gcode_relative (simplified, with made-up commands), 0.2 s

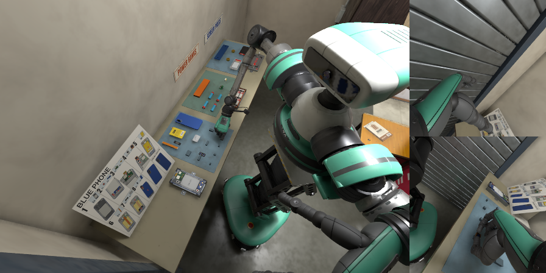R 228 -279 14, 4 6 -100, 56 83 7, 3, tips 18 33 106, 19 58 108, 6 45 65, -10 42 58, -22 41 52. L 333 321 686, 73 -55 -40, -61 -79 -4, 96, tips 15 12 123, 21 -106 124, 4 -106 125, -13 -107 122, -28 -104 102. Base. Camera 431 342 1000, -8 -55 -83, -98 17 -2

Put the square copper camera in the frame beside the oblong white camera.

T1 G91 G1 X8.2 Y6.1 Z8.2 A-0.6 B-1.3 C0.0 S0.0
